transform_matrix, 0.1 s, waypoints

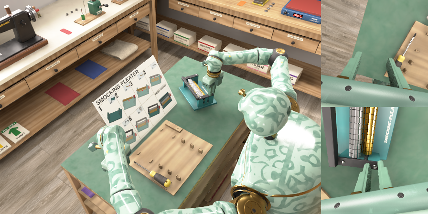R 441 -402 91, 0 0 -100, -29 -96 0, 15. L 542 260 184, 0 0 -100, 0 -100 0, 52. Base. Camera 107 659 1097, 37 -60 -71, -87 -49 -4
right matrix: 0.957 -0.291 -0.005 0.441 -0.291 -0.957 0.002 -0.402 -0.005 0.000 -1.000 0.091; gripper: 0.015
left matrix: 1.000 0.001 -0.001 0.542 0.001 -1.000 -0.001 0.260 -0.001 0.001 -1.000 0.184; gripper: 0.052
base: 0.000 0.000 0.000

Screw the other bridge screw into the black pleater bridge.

right matrix: 0.955 -0.296 -0.004 0.441 -0.296 -0.955 -0.001 -0.402 -0.004 0.002 -1.000 0.091; gripper: 0.000
left matrix: 1.000 0.001 0.000 0.542 0.001 -1.000 0.000 0.259 0.000 0.000 -1.000 0.184
